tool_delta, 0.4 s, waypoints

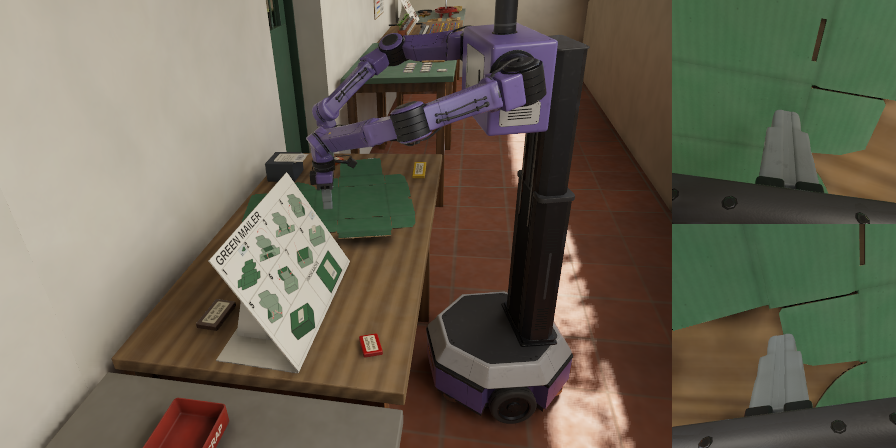R -79 729 1770, 0 100 0, -3 0 -100, 0. L -87 734 1470, 0 100 0, -3 0 -100, 0. Base. Camera 781, -4 48 88, 100 8 0

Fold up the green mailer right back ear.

R495485541500500499500 L498484533500500499500
